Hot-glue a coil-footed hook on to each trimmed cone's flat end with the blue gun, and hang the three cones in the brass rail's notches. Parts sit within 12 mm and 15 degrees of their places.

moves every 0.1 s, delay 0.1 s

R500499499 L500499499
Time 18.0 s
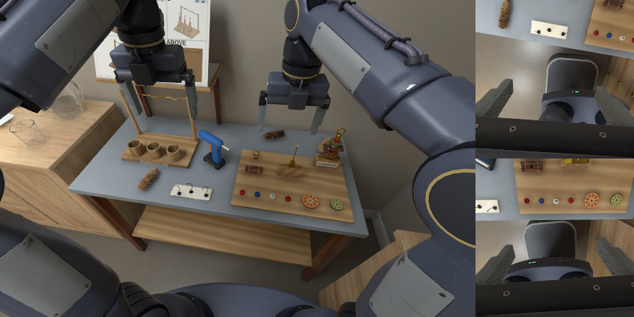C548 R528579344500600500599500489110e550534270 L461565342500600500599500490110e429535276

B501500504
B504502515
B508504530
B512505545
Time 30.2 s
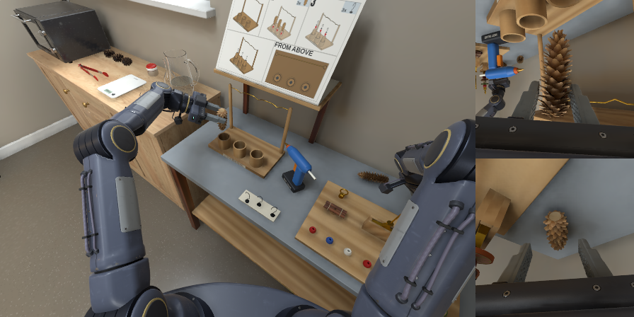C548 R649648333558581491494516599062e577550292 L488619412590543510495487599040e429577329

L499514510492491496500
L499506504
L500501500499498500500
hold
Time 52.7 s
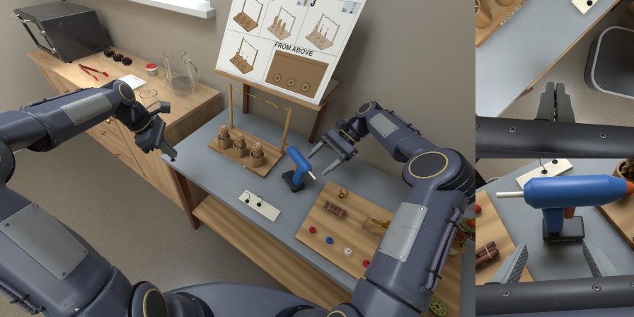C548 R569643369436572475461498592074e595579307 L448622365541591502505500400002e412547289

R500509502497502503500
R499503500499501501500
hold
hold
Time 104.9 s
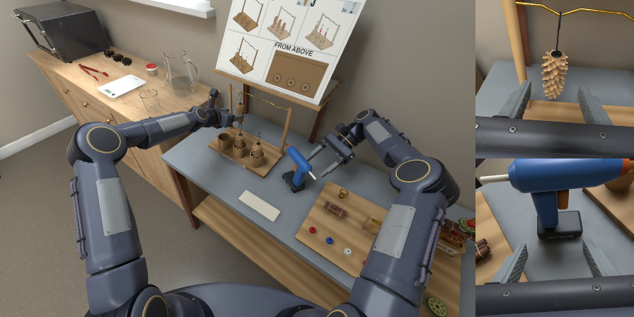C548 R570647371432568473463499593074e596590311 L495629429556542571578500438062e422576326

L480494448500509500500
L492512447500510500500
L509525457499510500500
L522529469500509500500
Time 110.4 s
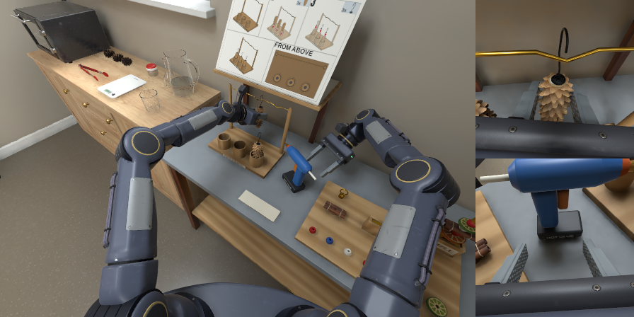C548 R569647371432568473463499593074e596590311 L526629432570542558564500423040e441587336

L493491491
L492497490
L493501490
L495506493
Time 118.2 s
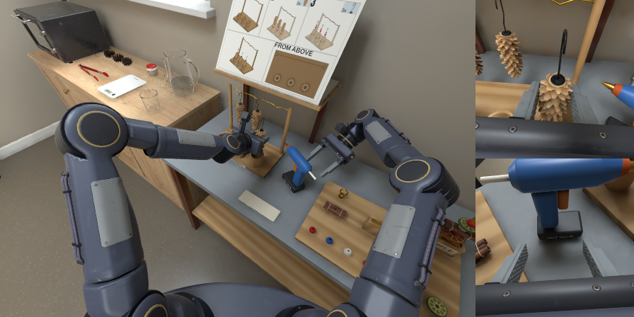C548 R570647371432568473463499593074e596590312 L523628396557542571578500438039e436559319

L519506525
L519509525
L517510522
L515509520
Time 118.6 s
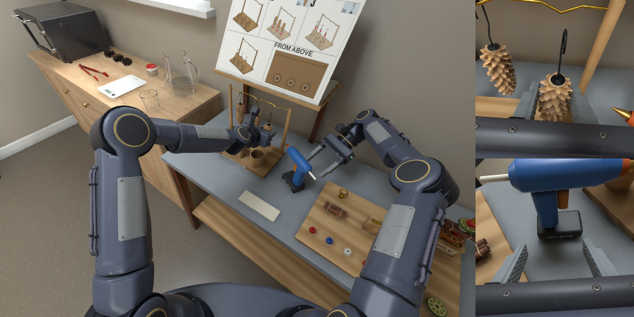C548 R569648371432568473463499593074e596590312 L532631407557543571578500438039e445565324

L514505517
L511501515
L510498513
L510496513
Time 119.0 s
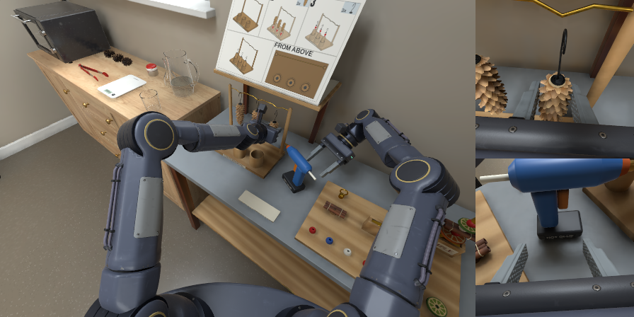C548 R569648371432568473463499593074e596590311 L538634415557542571578500438039e454570328

L507492510
L504487506
L501484502
L499484499
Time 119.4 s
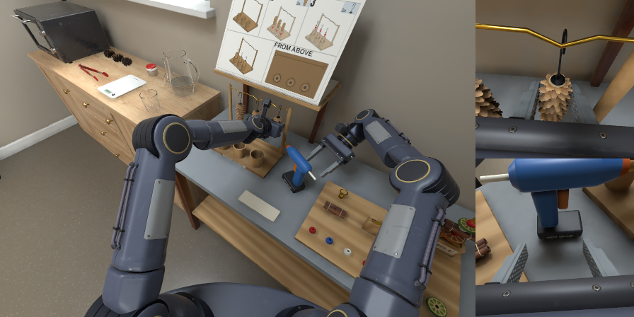C548 R569648371432568473463499593074e596590311 L542631420557542571578500438039e461570327

L496488494
L493492491
L492497490
L492502491
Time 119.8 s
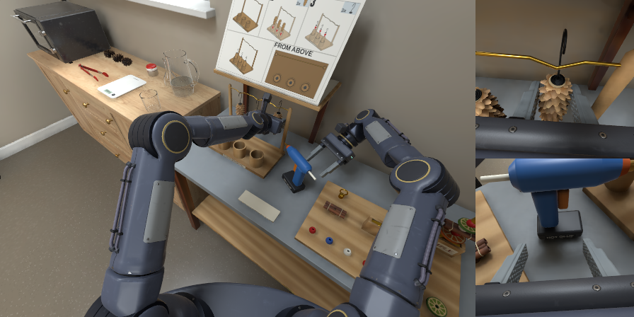C548 R569648371432568473463499593074e596590312 L541626418556542571578500438039e461566324

L494506494
L497508497
L499509498
L499507499
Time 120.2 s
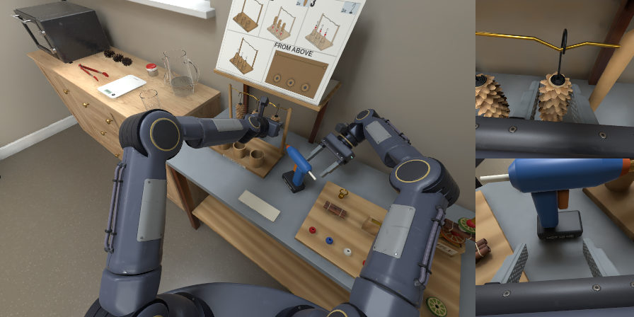C548 R569648371432568473463499593074e596590312 L539628416556542571578500438039e457566325

L499505499
L499502499500500500523
L499501499
hold
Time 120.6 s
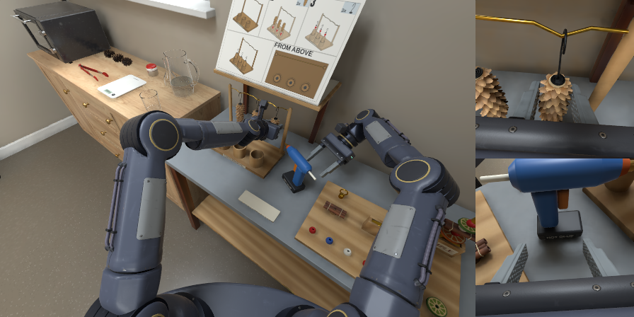C548 R569648371432568473463499593074e596590311 L539631416556542571578500438039e456568326

hold
hold
hold
hold
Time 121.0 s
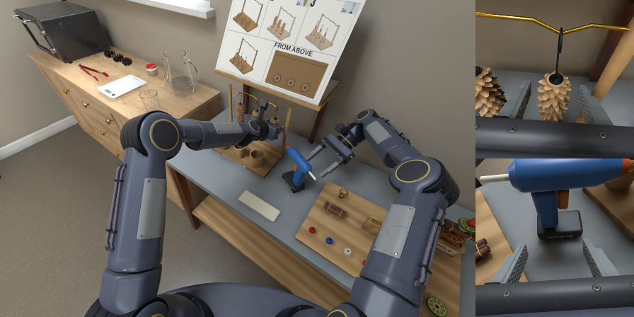C548 R569648371432568473463499593074e596590312 L539631416556543571578500438062e456568326

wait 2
L492498490
L484497480
L479495474
L479493472e470491491
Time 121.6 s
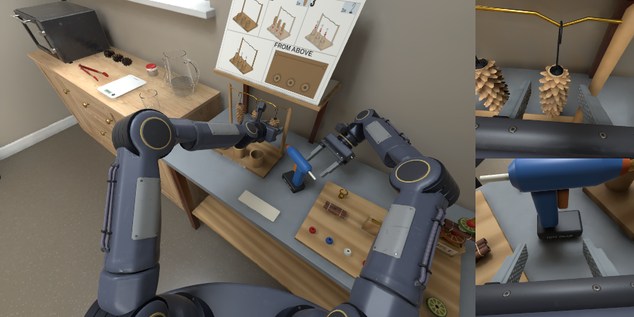C548 R569648371432568473463499593074e596590311 L535631412556543571578500438062e451566325

L476487468e469485485
L474480467
L476477469
L480480473500500500500
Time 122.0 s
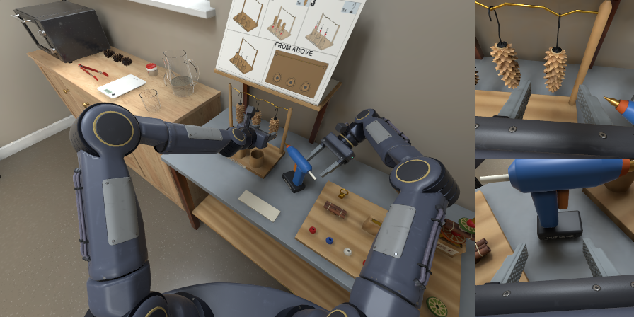C548 R569647371432568473463499593074e596590311 L525626399556542571578500438062e438559318

L486486481
L491490487
L495495493
hold
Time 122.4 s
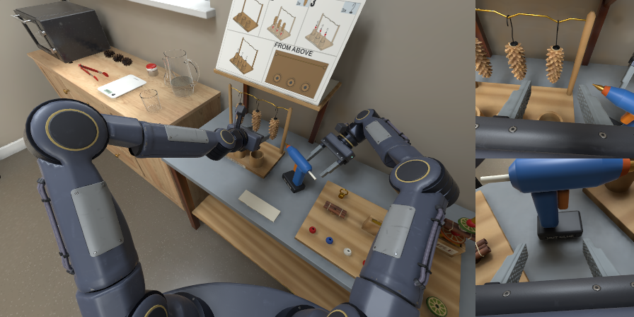C548 R570647371432568473463499593074e596590312 L519619391556542571578500438062e432552310

hold
hold
hold
hold
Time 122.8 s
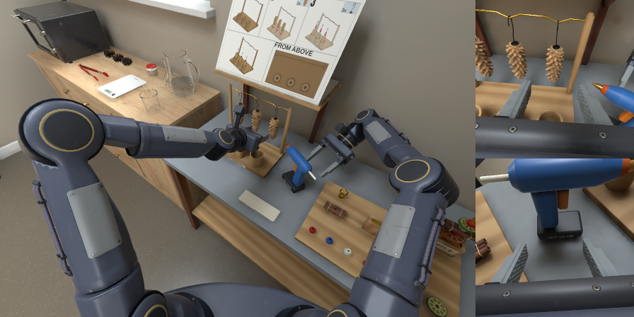C548 R569648371432568473463499593074e596590312 L518619390556542571578500438062e432551309

hold
hold
hold
hold
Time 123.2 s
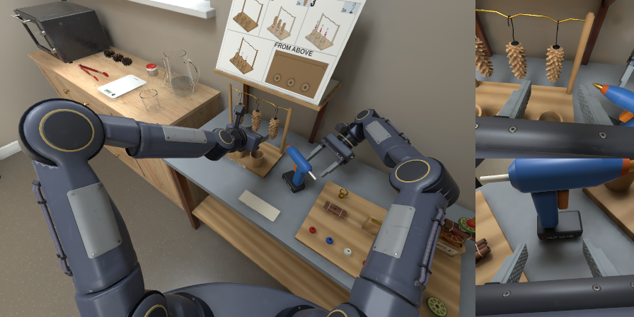C548 R570648371432568473463499593074e596590312 L518619390556542571578500438062e432551309

done
